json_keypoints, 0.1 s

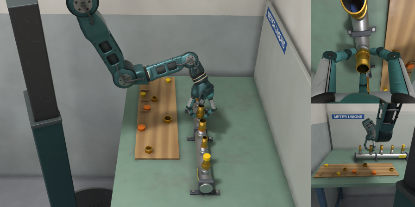R 498 -122 926, -1 0 -100, -53 85 0, 39, tips 0 -28 151, 24 14 152, -24 14 151. Base. Camera -158 -1288 1960, 29 75 -60, 93 -36 0
{"arm": {"points": [498.5, -121.9, 1046.1, 513.5, -146.9, 926.0, 482.1, -96.6, 926.3], "thumb": [0.0, -28.4, 150.9], "index": [24.0, 13.8, 151.8], "middle": [-24.1, 13.9, 151.5]}, "base": [0.0, 0.0, 0.000]}

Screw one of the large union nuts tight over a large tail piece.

{"arm": {"points": [498.2, -122.2, 1046.0, 523.1, -138.9, 926.1, 473.4, -105.8, 926.0], "thumb": [0.0, -29.0, 152.0], "index": [22.4, 13.3, 151.8], "middle": [-22.6, 12.9, 151.4]}, "base": [0.2, 0.0, 0.000]}
